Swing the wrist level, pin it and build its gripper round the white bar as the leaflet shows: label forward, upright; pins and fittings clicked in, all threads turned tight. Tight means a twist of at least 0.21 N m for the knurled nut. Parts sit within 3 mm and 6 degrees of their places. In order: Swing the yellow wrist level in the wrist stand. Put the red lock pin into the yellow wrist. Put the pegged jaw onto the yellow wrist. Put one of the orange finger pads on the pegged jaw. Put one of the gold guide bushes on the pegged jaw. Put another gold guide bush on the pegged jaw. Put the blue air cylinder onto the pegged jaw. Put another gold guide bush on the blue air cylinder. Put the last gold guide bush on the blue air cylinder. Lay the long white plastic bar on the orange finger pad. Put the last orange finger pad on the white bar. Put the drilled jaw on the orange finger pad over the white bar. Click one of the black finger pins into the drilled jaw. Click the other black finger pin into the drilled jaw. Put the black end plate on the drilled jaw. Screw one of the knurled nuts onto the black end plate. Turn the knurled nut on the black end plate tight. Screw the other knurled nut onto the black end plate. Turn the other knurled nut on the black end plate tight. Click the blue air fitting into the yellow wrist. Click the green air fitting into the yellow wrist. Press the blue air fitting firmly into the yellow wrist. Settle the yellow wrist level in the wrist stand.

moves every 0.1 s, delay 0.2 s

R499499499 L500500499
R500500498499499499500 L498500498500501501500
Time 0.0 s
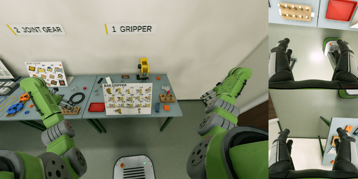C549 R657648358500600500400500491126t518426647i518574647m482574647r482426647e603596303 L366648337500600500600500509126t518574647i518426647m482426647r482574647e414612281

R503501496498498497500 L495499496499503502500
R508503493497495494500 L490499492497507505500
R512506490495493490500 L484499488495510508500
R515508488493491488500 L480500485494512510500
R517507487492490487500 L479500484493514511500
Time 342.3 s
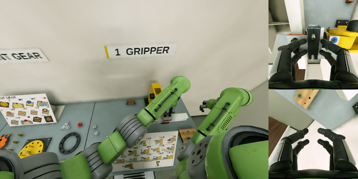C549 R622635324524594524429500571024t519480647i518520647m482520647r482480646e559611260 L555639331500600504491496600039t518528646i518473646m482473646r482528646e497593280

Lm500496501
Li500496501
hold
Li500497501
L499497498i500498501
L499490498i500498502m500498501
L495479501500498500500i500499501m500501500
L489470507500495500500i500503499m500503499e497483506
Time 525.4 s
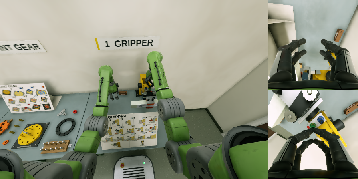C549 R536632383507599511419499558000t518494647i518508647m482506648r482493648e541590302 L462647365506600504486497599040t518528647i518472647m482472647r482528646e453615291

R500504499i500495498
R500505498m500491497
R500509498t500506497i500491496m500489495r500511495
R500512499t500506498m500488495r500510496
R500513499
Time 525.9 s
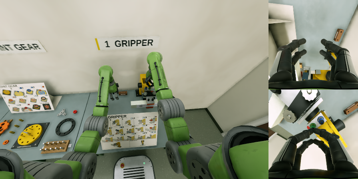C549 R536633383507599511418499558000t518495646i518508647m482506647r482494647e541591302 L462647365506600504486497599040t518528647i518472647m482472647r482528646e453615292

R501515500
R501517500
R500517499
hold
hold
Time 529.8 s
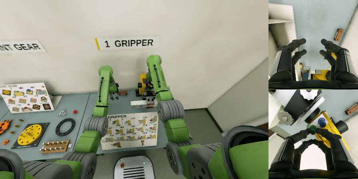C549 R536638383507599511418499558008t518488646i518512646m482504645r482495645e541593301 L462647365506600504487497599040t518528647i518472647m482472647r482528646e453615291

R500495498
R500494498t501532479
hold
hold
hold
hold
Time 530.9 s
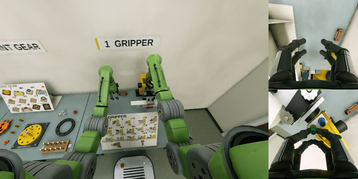C549 R536637383507599511418499558007t519489645i518512646m482504645r482495645e541593301 L462647365506600504487497599040t518528647i518472647m482472647r482528646e453615291

hold
hold
hold
R500497498t499531481i501454465
R500494497
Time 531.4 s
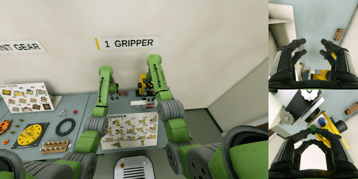C549 R536637383507599511418499558007t519489645i518512646m482504645r482495645e541593301 L462647365506600504487497599040t518528647i518472647m482472647r482528646e453615291

R500493498
R500493498
R500492498
R500492499
hold
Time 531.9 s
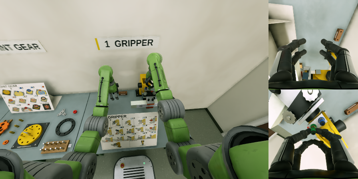C549 R536634383507599511418499558007t519489645i518512646m482504645r482495645e541592301 L462647365506600504487497599040t518528647i518472647m482472647r482528646e453615291

hold
hold
R500499498
hold
hold
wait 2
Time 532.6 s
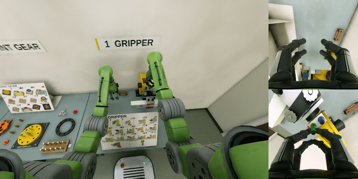C549 R536633383507599511418499558007t519489645i518512646m482504645r482495645e541590301 L462647365506600504487497599040t518528647i518472647m482472647r482528646e453615291

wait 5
R500500499
R500501499501500501500
R501502499502500502500
R501502499i501454464
R500503499501500501500
R500504499
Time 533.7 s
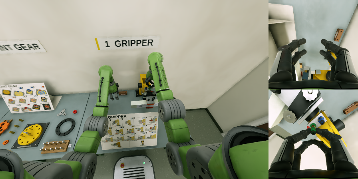C549 R536633383505599513418497558007t519489645i518512646m482504645r482495645e542591301 L462647365506600504487497599040t518528647i518472647m482472647r482528646e453615291

R500505499501499500500
R500505499
R500505498
R500504498
R500502499
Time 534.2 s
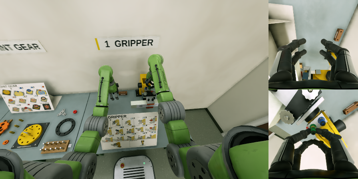C549 R536636383505599514418496557007t519489645i518512646m482504645r482495645e542594300 L462647365506600504487497599040t518528647i518472647m482472647r482528646e453615291

hold
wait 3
Rt500517492i501473486m500476485r500524486
Rt501500500i500499500m500499500r500501500
Rt500499500i500501500m500501500r500499500
Rt500499500i500501500m500501500r500499500
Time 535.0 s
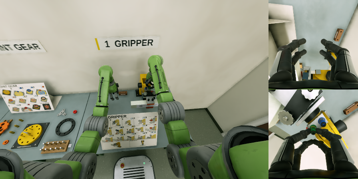C549 R536637383505599514418496557008t519489646i518512647m482504646r482494645e542594300 L462647365506600504487497599040t518528647i518472647m482472647r482528646e453615291

Rt499499499i500501499m500501499r500499499
Rt500498499i500501499m500501499r500498499
Rt500493500i500506499m500510500r500491500
Rt500493501i500505500m500512501r500490501
Rt500496501i500503500
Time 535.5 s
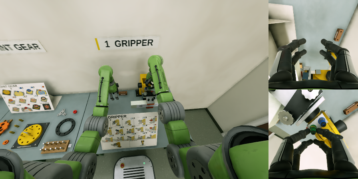C549 R536637383505599514418496557014t518485646i518515647m482507646r482491645e542594300 L462647365506600504487497599040t518528647i518472647m482472647r482528646e453615291

Rt500501501r500496501
R500497498
R499492498t500501500m500501500r500499500
R499488498m500501500r500499500
R500487499
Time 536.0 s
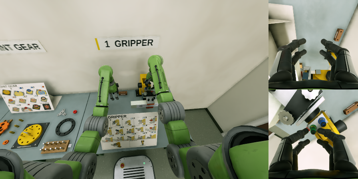C549 R536637383505599514418496557023t519481647i518520646m482519647r482482646e542594300 L462647365506600504487497599040t518528647i518472647m482472647r482528646e453615291

R500491499
R500495499
hold
hold
Rt500505500i500496500m500495500r500505500
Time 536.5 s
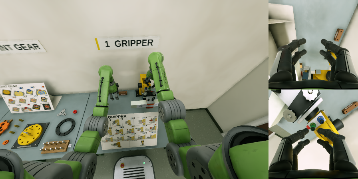C549 R536632383505599514418496557023t519481647i518520646m482519647r482481646e542591300 L462647365506600504487497599040t518528647i518472647m482472647r482528646e453615291

hold
Rt500505500i500496500m500495500r500505500
Rt500505500i500495500m500494500r500505500
Rt500505500m500495500r500505500
Rt500505500i500495500m500494500r500505500
Rt500505500i500495500m500494500r500505500
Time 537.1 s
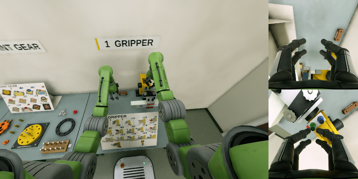C549 R536632383505599514418496557012t519487647i518515646m482513647r482487647e542591300 L462647365506600504487497599040t518528647i518472647m482472647r482528646e453615291

Rt500505500i500495500m500494500r500505500
Rt500504500i500495500r500505500
R500502499i500495500
R500504499t500505498i500493497m500491496r500508497
R500505498t500508496i500490495m500488494r500511495
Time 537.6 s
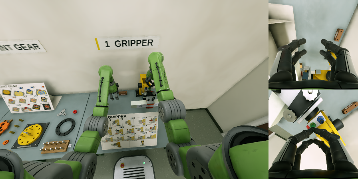C549 R536632383505599514418496557000t519494647i518509647m482507648r482493647e542591300 L462647365506600504487497599040t518528647i518472647m482472647r482528646e453615291

R500507498m500488495r500510495
R500510499t500507497e500509502 Le500499502
R500513499
R500516500
R500518500i500489496
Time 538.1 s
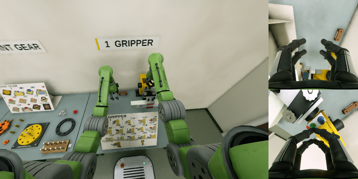C549 R536633384505599515418495557000t519495646i518509647m482505647r482494647e542593301 L462647366506600504487497599040t518528647i518472647m482472647r482528646e453615292

R499519500
R499520500
hold
hold
hold
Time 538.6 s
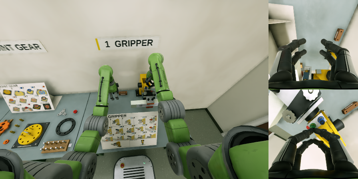C549 R536634385504599515418495557000t519495646i518509646m482505647r482494647e542593303 L461647366506600504487496599040t518528647i518472647m482472647r482528646e453615294

R499517500
R499511500
R499504499t500505498i500492497m500492496r500508496
R499498499t500497499i500500499m500501498r500499498
R499495499t500488500i500509500m500512499r500489499
R500494498t500485500i500513500m500515500r500486500
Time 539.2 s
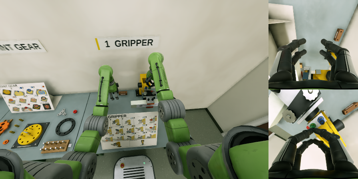C549 R536633384504599513418496557000t519494646i518508646m482505647r482493647e542592302 L461647366506600504487497599040t518528647i518472647m482472647r482528646e453615292

R500498496i500511501
R500503497
R500507498m500503500
R500508500
R500509500
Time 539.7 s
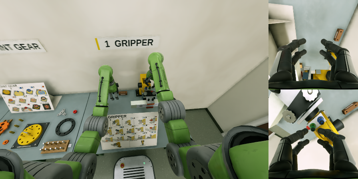C549 R536633383505599514418496557025t519479646i518520647m482520647r482480647e542592301 L462647365506600504487497599040t518528647i518472647m482472647r482528646e453614291

R500508500
R500506498
hold
hold
R500499499
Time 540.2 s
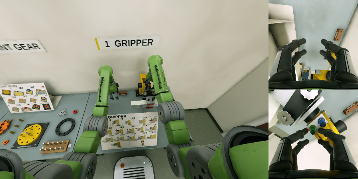C549 R536637383505599514418496557026t519479646i518520647m482521647r482479647e542595300 L462647365506600504487497599040t518528647i518472647m482472647r482528646e453614291

Rt500504500i500495500m500495500r500505500
hold
Rt500504500i500495500m500495500r500505500
Rt500504500i500495500m500495500r500505500
Rt500504500i500495500m500495500r500505500
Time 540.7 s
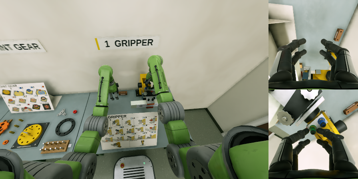C549 R536637383505599514418496557018t519482646i518517647m482517647r482483647e542595300 L462647365506600504487497599040t518528647i518472647m482472647r482528646e453614291

Rt500504500i500494500m500495500r500505500
Rt500499500i500499499m500495500r500505500
Rt500499500m500495500r500505500
Ri500500499m500495500r500505500
Ri500498500r500503500
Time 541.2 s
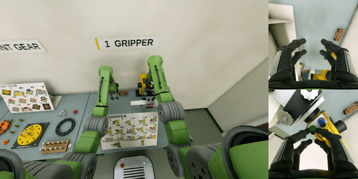C549 R536637383505599514418496557013t519485647i518514647m482510647r482490647e542595300 L462647365506600504487497599040t518528647i518472647m482472647r482528646e453615291

Rt500513495i500480492m500482491r500517491
Rt500525487i500464478m500467477r500533477
Rt500533479i500455465m500458464r500542464
Rr500541466
R500497498i500455466m500459466
R500495498
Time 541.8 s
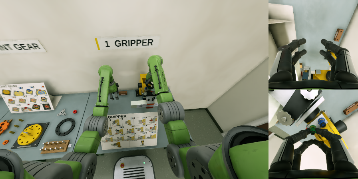C549 R536638383505599514418496557008t519488645i518511646m482504645r482495645e542595300 L462647365506600504487497599040t518528647i518472647m482472647r482528646e453614291

R500494498t500531481
hold
hold
hold
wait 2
Rt500517492i500474486m500476486r500524486
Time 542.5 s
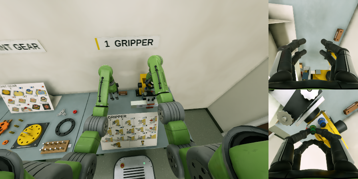C549 R536637383505599514418496557008t519488645i518511646m482504645r482495645e542595299 L462647365506600504487497599040t518528647i518472647m482472647r482528646e453614290

Rt499500500i500499500m500499500r500501500
Rt500499500i500501500m500501500r500499500
Rt500499499i500501499m500501499
Rt500499499i500501499m500501499r500499499
Rt500498499i500501499m500501499r500498499
Rt500493501i500506500m500511501r500489501
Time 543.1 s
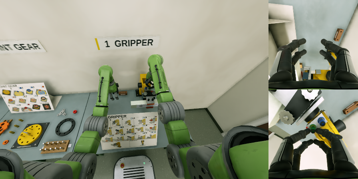C549 R536636383505599515418496557013t518485646i518514647m482507646r482493646e542594300 L462647365506600504487497599040t518528647i518472647m482472647r482528646e453615291

Ri500506500m500512501r500488501
Rt500497501
hold
Rm500502500
hold
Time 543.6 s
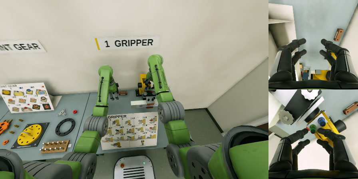C549 R536636383505599514418496557025t518479646i518520646m482519646r482481646e542594300 L462647365506600504487497599040t518528647i518472647m482472647r482528646e453615291

Rm500501500
hold
R500499499r500499500
R500495499
R500488498
R499484498500498500500
R498484498500494500500
R496488498500490500500
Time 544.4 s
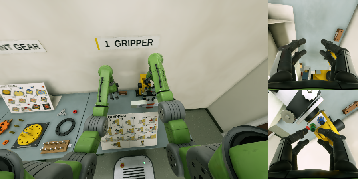C549 R536633383505599514418496557026t518479646i518521646m482520646r482480646e542593300 L462647365506600504487497599040t518528647i518472647m482472647r482528646e453615291

R496493498500486499500
R495498498500484499500
R495500498500484499500
R495500498500484499500
R495500498500484500500
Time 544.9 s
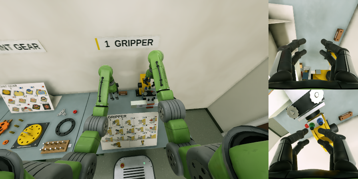C549 R534630383503599515407497537026t518479646i518521646m482520646r482479646e542591300 L462647365506600504487497599040t518528647i518472647m482472647r482528646e453615291

R495500498500484500500
R495500498500485499500
R494500498500485499500
R494499498500484499500
R495499498500484499500
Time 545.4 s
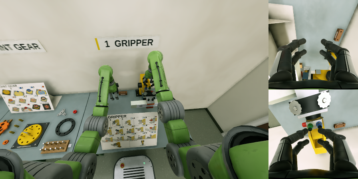C549 R531630382500599515400498509026t518479646i518521646m482520646r482479646e541593300 L462647365506600504487497599040t518528647i518472647m482472647r482528646e453615291

R495499499500484499500
R495500498500484500500
R495500498500484500500
R495500498500484499500
R495499498500484499500
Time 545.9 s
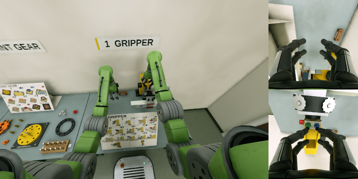C549 R528630382496599514402499479026t518479646i518521646m482520646r482479646e541594301 L462647365506600504487497599040t518528647i518472647m482472647r482528646e453615291

R495500498500484499500
R495500498500484499500
R495500499500484500500
R495500499500485500500
R495499498500485499500
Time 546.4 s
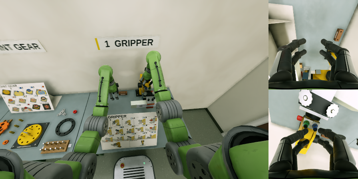C549 R525630382494599513413501451026t518479646i518521646m482520646r482479646e540595302 L462647365506600504487497599040t518528647i518472647m482472647r482528646e453615291

R495499498500484499500
R495500498500485499500
R495502498501486500500
R497507499501490500500
R499514499500495500500
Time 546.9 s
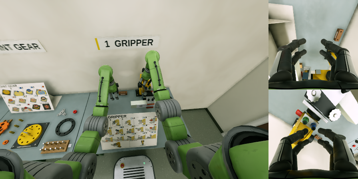C549 R522631382492599510430502429026t518479646i518521646m482520646r482479646e539595303 L462647365506600504487497599040t518528647i518472647m482472647r482528646e453615291

R500515499
R500511499
R500507499
hold
hold
